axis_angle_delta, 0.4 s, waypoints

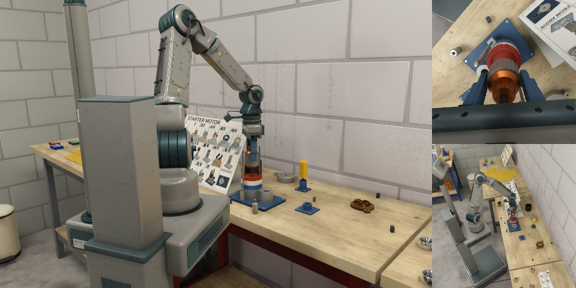R 450 -108 170, 0 0 -100, 86 51 0, 51. Base. Camera -725 -473 500, 89 39 -22, 39 -92 -3

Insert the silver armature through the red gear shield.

position: -0.1 0.1 -0.3; gripper: 4.1
base: -0.1 0.0 0.0
